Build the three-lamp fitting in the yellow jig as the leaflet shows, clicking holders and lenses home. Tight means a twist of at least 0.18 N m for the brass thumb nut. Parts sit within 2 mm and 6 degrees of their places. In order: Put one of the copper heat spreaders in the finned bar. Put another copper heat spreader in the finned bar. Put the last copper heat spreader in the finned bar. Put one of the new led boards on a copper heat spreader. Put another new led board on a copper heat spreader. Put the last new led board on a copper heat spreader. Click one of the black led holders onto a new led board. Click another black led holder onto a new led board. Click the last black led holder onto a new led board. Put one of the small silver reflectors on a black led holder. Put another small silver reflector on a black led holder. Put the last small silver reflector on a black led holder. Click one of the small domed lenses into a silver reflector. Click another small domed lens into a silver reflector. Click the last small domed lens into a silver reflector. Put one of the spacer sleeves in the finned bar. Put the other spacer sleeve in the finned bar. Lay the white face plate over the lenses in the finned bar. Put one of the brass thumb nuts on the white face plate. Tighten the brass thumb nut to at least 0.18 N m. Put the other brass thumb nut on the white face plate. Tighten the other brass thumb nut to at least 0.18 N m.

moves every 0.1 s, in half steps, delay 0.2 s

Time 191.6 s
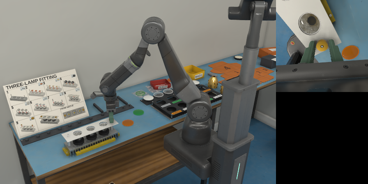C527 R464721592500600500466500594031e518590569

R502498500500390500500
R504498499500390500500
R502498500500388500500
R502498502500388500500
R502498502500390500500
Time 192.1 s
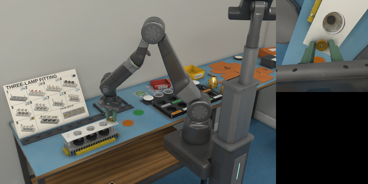C527 R464720592500600500402500519031e518590569

R502500500500390500500
R502500500500390500500
R502498502500390500500
R502498502500390500500
R502498500500388500500
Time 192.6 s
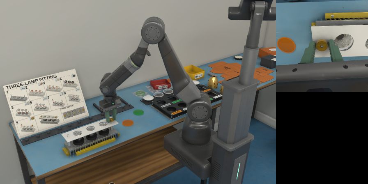C527 R464721592500600500435500424031e518590569

R502498500500388500500
R504498499500390500500
R504500501500390500500
R502500502500390500500
R502498500500390502500
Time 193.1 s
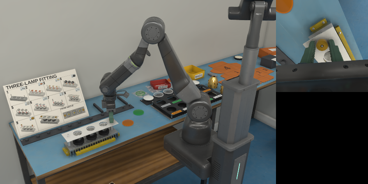C527 R464720592500600500543500410031e518590569

R502498500500390502500
R502498500500388500500
R502498502500388500500
R502498502500390500500
R502500500500390500500
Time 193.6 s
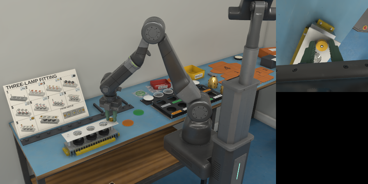C527 R464720592500600500598500482031e518590569

R502500500500390500500
R502498500500398502489
R502498502500436502500
R502498502500476500500
hold
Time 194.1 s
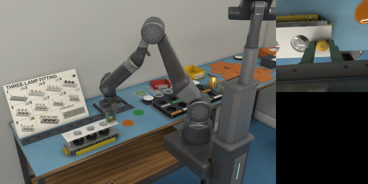C527 R464720592500600500568500573031e518590569

hold
hold
R502498500500508500493
R502498500500548500504
R502498500500592500500
R502498500500610500500
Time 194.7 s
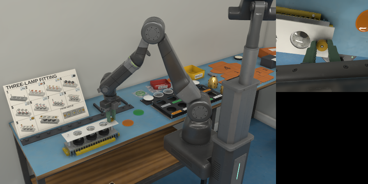C527 R464720592500600500572500569024e518590569

R502498500500614500500
R502498500500614500500
R502498500500614500500
R502498500500614500500
R502498500500614500500
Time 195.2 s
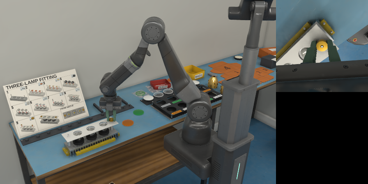C527 R464720592500600500596500473023e518590569

R502498500500614500500
R502498500500614500500
R502498500500614500500
R502498500500614500500
R500498500500614500500
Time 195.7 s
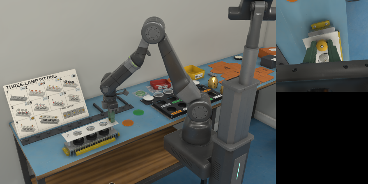C527 R464721592500600500522500402023e518590569

R500498500500614500500
R500498500500614500500
R500498502500614500500
R500498502500614502500
R502498502500616502500
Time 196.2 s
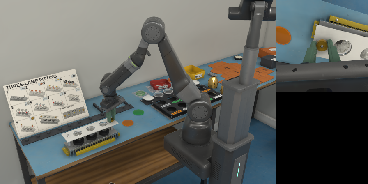C527 R464721592500600500425500434023e518590569

R502498502500616500500
R502498500500616500500
R502498500500616500490
R502500500500608502490
R502500502500568502500
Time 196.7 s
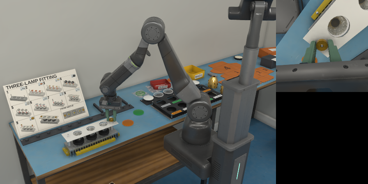C527 R464720592500600500411500545024e518590569

R502498500500526500500
hold
hold
hold
hold
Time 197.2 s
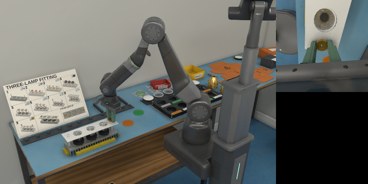C527 R464721592500600500428500569024e518590569

R502498500500540500500
R502498500500572502500
R502500502500554502500
R502500502500520500500
hold
hold
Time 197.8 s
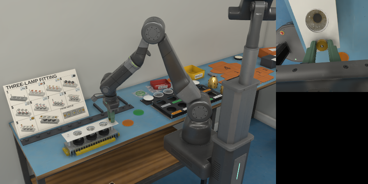C527 R464721592500600500456500590024e518590569

R502498502498538500500
R502498502498570500500
R502498500500552502500
R500498500502520502504
hold
